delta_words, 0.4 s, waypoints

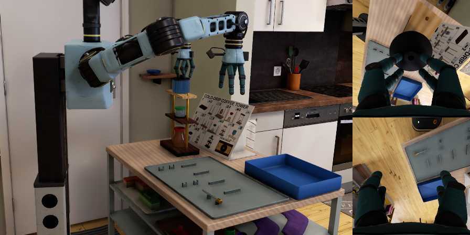R 194 228 1416, 0 100 0, -17 0 99, 112, tips 19 -66 131, 19 66 131, -19 66 131, -19 -66 131. L 49 284 2131, 1 100 0, 58 0 82, 34, tips 19 25 131, 19 -25 131, -19 -24 131, -19 25 131. Base. Camera 1509, 1 23 97, 100 -3 0

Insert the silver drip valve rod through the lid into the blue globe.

R right 0t500500500i500500500m500500500r500500500 L right 1 up 37 near 17 open 1t500500500i500500500m500500500r500500500 B500500500
